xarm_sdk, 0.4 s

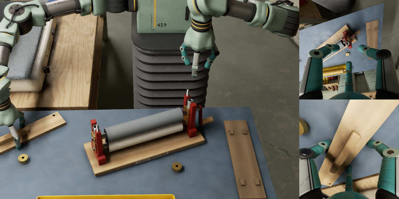R 462 -584 14, 0 0 -100, -83 -57 0, 98, tips 0 -58 147, 50 29 146, -48 28 146. L 423 53 290, 0 0 -100, -27 96 0, 55, tips 0 35 147, 31 -18 147, -31 -18 147. Base. Camera 1491 -125 1148, -73 2 -68, 2 100 1
right.set_servo_cartesian([462.3, -584.0, 14.0, 179.8, 0.0, -55.6])
right.set_gripper_position(588)
right.move_thumb(0.0, -58.2, 146.6)
right.move_index(49.6, 28.7, 146.1)
right.move_middle(-48.4, 27.9, 146.0)
left.set_servo_cartesian([423.4, 52.8, 289.9, 179.9, 0.1, -164.3])
left.set_gripper_position(329)
left.move_thumb(0.0, 35.3, 146.8)
left.move_index(31.1, -17.7, 146.7)
left.move_middle(-30.7, -18.0, 146.6)
base.move(0.0, 0.0, 0.0)

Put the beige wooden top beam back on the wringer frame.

right.set_servo_cartesian([462.3, -583.6, 12.8, 180.0, 0.2, -55.6])
right.set_gripper_position(457)
right.move_thumb(0.0, -59.5, 146.6)
right.move_index(41.7, 24.0, 146.4)
right.move_middle(-39.9, 23.2, 146.4)
left.set_servo_cartesian([423.5, 52.5, 289.9, 179.9, 0.1, -164.3])
left.set_gripper_position(330)
left.move_thumb(0.0, 35.4, 146.8)
left.move_index(31.2, -17.7, 146.7)
left.move_middle(-30.8, -18.0, 146.5)
